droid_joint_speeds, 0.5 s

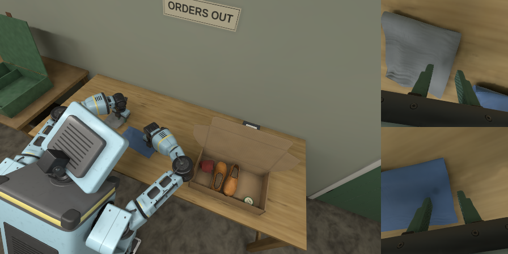R joints 128 30 -101 94 95 -78 71, 549 -121 26, 1 7 -100, -15 -99 -7, 46. L joints 129 16 -106 55 95 -88 36, 666 188 34, 0 18 -98, -5 -98 -18, 40. Torso joints 318. Base. Camera 37 -506 1071, 58 17 -79, 36 -93 6

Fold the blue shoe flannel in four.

[-0.04, -0.01, -0.02, -0.01, -0.03, 0.04, 0.01, 0.58, -0.04, -0.02, -0.06, -0.02, 0.01, 0.08, -0.04, 0.64, -0.003, 0.000, 0.000, 0.000]
